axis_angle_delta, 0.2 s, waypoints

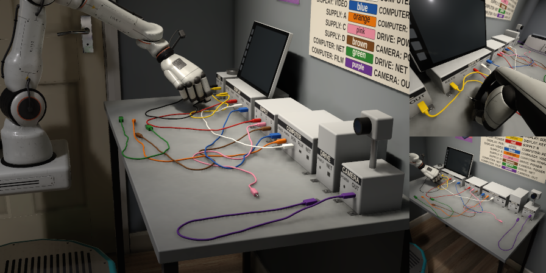R 653 85 819, 38 17 -91, 38 -92 -1, 0, tips 22 55 156, 26 78 159, 9 64 89, -15 61 79, -31 60 72. Base. Camera 189 -1816 1327, 23 92 -31, 97 -24 -1

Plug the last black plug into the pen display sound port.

position: -0.9 1.2 -0.4; rotation: 0.02 -0.02 1.00 8.0; thumb: 0.5 2.3 -1.4; index: 0.5 -2.3 -1.6; middle: 0.0 0.0 -0.1; ring: 0.0 0.1 0.0; little: 0.1 0.0 0.0
base: 0.0 0.0 0.0
